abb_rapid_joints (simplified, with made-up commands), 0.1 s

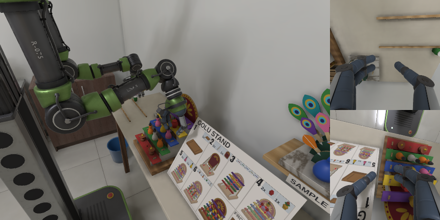R joints -3 -4 111 -34 -96 -109, 444 -250 235, -2 9 -100, -26 96 9, 39, tips 0 -29 146, 12 28 146, -12 27 147. L joints -2 -1 97 -37 -85 -92, 492 261 172, 13 -6 -99, 12 99 -5, 42, tips 0 30 146, 12 -29 146, -12 -29 146. Torso joints 817. Base. Camera 142 -745 666, 41 76 -51, 88 -47 -1
T_ROB_R: MoveAbsJ [-3.0,-4.5,111.2,-34.0,-96.4,-109.3], v10, fine, tool0;
T_ROB_R: g_MoveTo 39.3;
T_ROB_R: Set_thumb [0.0,-28.7,145.7];
T_ROB_R: Set_index [11.5,28.0,146.3];
T_ROB_R: Set_middle [-11.5,27.4,146.5];
T_ROB_L: MoveAbsJ [-2.4,-1.4,96.6,-36.6,-85.4,-91.8], v10, fine, tool0;
T_ROB_L: g_MoveTo 41.7;
T_ROB_L: Set_thumb [0.0,29.9,145.6];
T_ROB_L: Set_index [11.5,-29.2,146.3];
T_ROB_L: Set_middle [-11.5,-28.6,146.2];
Set_torso [817.1];
Set_base [0.0,0.0,0.0];

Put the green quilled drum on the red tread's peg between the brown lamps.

T_ROB_R: MoveAbsJ [-2.0,-2.7,109.9,-34.8,-96.6,-110.3], v150, fine, tool0;
T_ROB_R: g_MoveTo 40.0;
T_ROB_R: Set_thumb [0.0,-29.0,145.8];
T_ROB_R: Set_middle [-11.5,27.7,146.5];
T_ROB_L: MoveAbsJ [7.4,-0.4,93.2,-36.4,-76.9,-95.3], v400, fine, tool0;
T_ROB_L: g_MoveTo 41.9;
T_ROB_L: Set_thumb [0.0,29.3,145.6];
T_ROB_L: Set_index [11.5,-29.4,146.2];
T_ROB_L: Set_middle [-11.5,-28.8,146.2];
Set_base [-0.1,-0.1,0.0];
